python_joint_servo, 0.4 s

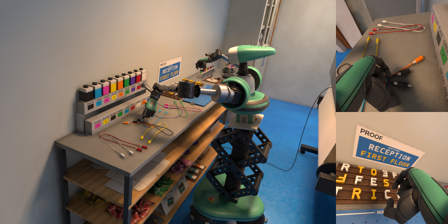R joints 48 84 -12 127 64 -83 65, 490 -339 228, 24 11 -96, 89 -42 17, 12, tips 17 28 107, 17 66 108, 6 43 75, -10 41 66, -22 39 60. L joints 110 48 -115 88 66 -102 167, 569 385 32, 34 20 -92, 50 -87 0, 14, tips 17 -27 106, 17 -67 108, 7 -44 74, -10 -41 66, -21 -39 59. Torso joints 206. Base. Camera -264 1748 756, 40 -83 -39, -88 -47 9
right.servo_j([0.831, 1.463, -0.213, 2.221, 1.118, -1.442, 1.133])
right.gripper.move(0.012)
right.move_thumb(0.017, 0.028, 0.107)
right.move_index(0.017, 0.066, 0.108)
right.move_middle(0.006, 0.043, 0.075)
right.move_ring(-0.010, 0.041, 0.066)
right.move_little(-0.022, 0.039, 0.060)
left.servo_j([1.917, 0.830, -2.002, 1.531, 1.144, -1.776, 2.911])
left.gripper.move(0.014)
left.move_thumb(0.017, -0.027, 0.106)
left.move_index(0.017, -0.067, 0.108)
left.move_middle(0.007, -0.044, 0.074)
left.move_ring(-0.010, -0.041, 0.066)
left.move_little(-0.021, -0.039, 0.059)
torso.move(0.206)
base.move(0.000, 0.000, 0.000)

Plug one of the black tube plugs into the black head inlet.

right.servo_j([0.829, 1.465, -0.211, 2.222, 1.120, -1.441, 1.134])
right.move_index(0.017, 0.067, 0.108)
right.move_little(-0.021, 0.039, 0.060)
left.servo_j([1.838, 0.775, -1.997, 1.392, 1.136, -1.705, 2.869])
left.gripper.move(0.012)
left.move_thumb(0.017, -0.028, 0.106)
left.move_index(0.017, -0.065, 0.108)
left.move_ring(-0.010, -0.041, 0.065)
